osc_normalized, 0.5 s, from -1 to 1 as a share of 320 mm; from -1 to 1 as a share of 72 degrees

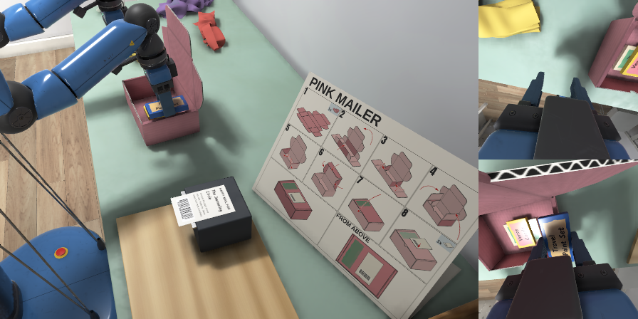R 503 -57 109, 10 -1 -99, -3 -100 1, 49. L 461 270 122, 0 0 -100, 0 -100 0, 55. Base. Camera 316 -913 713, 30 67 -68, 91 -42 0

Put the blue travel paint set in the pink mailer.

[0.007, 0.299, -0.017, -0.002, 0.003, 0.017, 0.12, -0.001, 0.001, -0.001, 0.000, 0.000, 0.000, -0.16, 0.000, 0.000, 0.000]
